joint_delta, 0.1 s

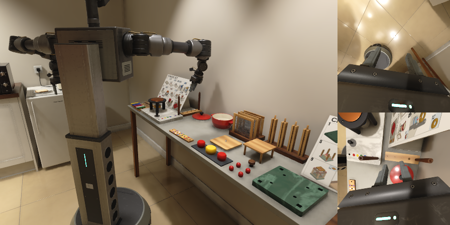R joints 84 57 -97 69 -64 19 39, 578 -467 218, 15 35 -92, 92 -40 -1, 32. L joints 98 85 -118 110 -71 -6 7, 341 560 192, 0 0 -100, 96 -28 0, 68. Torso joints 876. Base. Camera -1002 -681 587, 91 23 -33, 25 -97 0

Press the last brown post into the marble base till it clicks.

R432553583563585410722500 B500500500
